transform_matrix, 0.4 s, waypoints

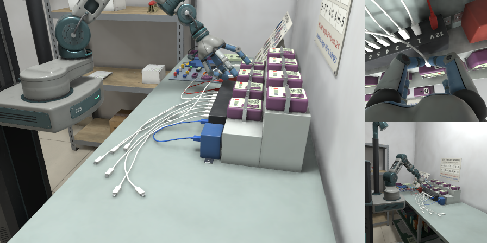R 585 346 920, 63 -7 -77, 70 48 53, 78, tips 0 -16 156, 20 0 157, 0 82 158, -83 0 160. Base. Camera 743 -795 1276, -26 86 -44, 96 28 -1
matrix: -0.328 0.700 0.634 0.585 0.876 0.477 -0.075 0.346 -0.355 0.531 -0.769 0.920; gripper: 0.078; thumb: 0.000 -0.016 0.156; index: 0.020 0.000 0.157; middle: 0.000 0.082 0.158; ring: -0.083 0.000 0.160
base: 0.000 0.000 0.000

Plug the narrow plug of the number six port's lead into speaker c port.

matrix: -0.329 0.698 0.636 0.587 0.875 0.479 -0.073 0.347 -0.356 0.532 -0.768 0.920; gripper: 0.064; thumb: 0.000 -0.003 0.150; index: -0.006 0.000 0.141; middle: 0.000 0.083 0.157; ring: -0.087 0.000 0.158
